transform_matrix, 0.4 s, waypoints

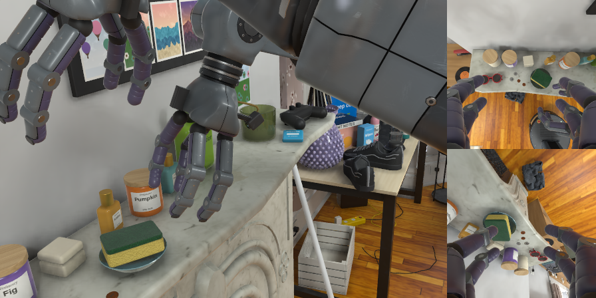R 612 327 138, 26 34 -90, -82 57 -2, 82, tips 22 -51 176, 22 51 176, -22 51 176, -22 -51 176. L 647 448 311, 44 0 -90, 0 -100 0, 132, tips 22 76 176, 22 -76 176, -22 -75 176, -22 75 176. Camera 251 774 417, 49 -80 -35, -86 -50 -7
right matrix: -0.503 -0.824 0.260 0.612 -0.750 0.566 0.343 0.327 -0.430 -0.022 -0.903 0.138; gripper: 0.082; thumb: 0.022 -0.051 0.176; index: 0.022 0.051 0.176; middle: -0.022 0.051 0.176; ring: -0.022 -0.051 0.176
left matrix: 0.900 0.001 0.436 0.647 0.002 -1.000 -0.002 0.448 0.436 0.003 -0.900 0.311; gripper: 0.132; thumb: 0.022 0.076 0.176; index: 0.022 -0.076 0.176; middle: -0.022 -0.075 0.176; ring: -0.022 0.075 0.176

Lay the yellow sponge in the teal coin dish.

right matrix: -0.505 -0.826 0.249 0.575 -0.754 0.563 0.339 0.326 -0.420 -0.016 -0.907 0.150; thumb: 0.022 -0.051 0.175; middle: -0.022 0.052 0.176; ring: -0.022 -0.052 0.176
left matrix: 0.900 0.002 0.436 0.647 0.003 -1.000 -0.002 0.448 0.436 0.003 -0.900 0.311; index: 0.022 -0.075 0.176; middle: -0.022 -0.076 0.176
